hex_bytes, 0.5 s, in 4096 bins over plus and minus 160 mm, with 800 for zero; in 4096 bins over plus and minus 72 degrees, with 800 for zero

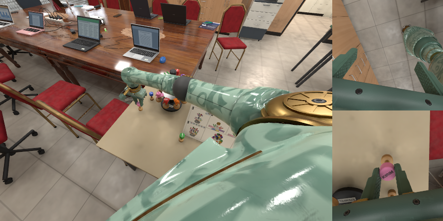R -168 556 480, 0 100 1, -92 0 39, 26. L -476 109 -276, 0 100 0, 80 0 60, 110. Base. Head -37 53. Camera 1422, 0 80 61, 100 0 0

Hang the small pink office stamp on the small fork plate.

5B565E37D7F78046C7D9F800800800800800800000800800800800800
